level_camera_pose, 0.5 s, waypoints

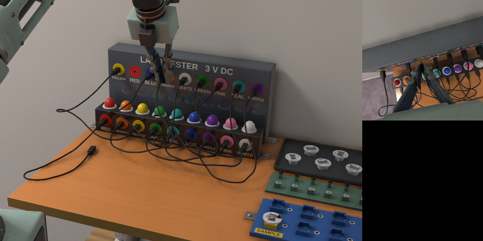R -30 452 1233, 14 90 40, 95 0 -32, 11. Camera 610, 1 42 91, 100 -2 0
R492613558514590540595500468011

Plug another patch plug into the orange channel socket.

R494613563514590541595500468000
